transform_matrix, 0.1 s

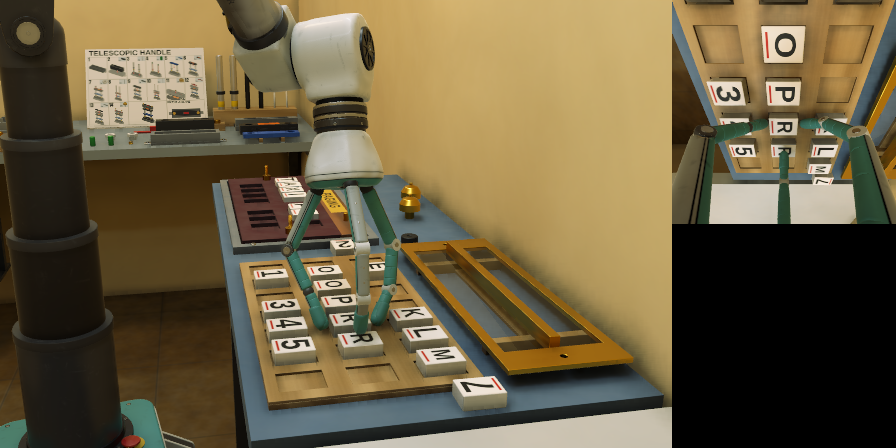R 304 -574 27, -5 -30 -95, 78 -61 15, 57, tips 0 -35 199, 30 17 199, -30 17 199. Base. Camera 26 -1263 360, 34 90 -29, 94 -35 0
matrix: 0.630 0.775 -0.052 0.304 0.729 -0.613 -0.304 -0.574 -0.267 0.153 -0.951 0.027; gripper: 0.057; thumb: 0.000 -0.035 0.199; index: 0.030 0.017 0.199; middle: -0.030 0.017 0.199
base: 0.000 0.000 0.000

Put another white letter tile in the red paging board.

matrix: 0.630 0.775 -0.051 0.304 0.730 -0.613 -0.303 -0.574 -0.267 0.154 -0.951 0.026; gripper: 0.050; thumb: 0.000 -0.030 0.199; index: 0.025 0.015 0.199; middle: -0.026 0.015 0.199
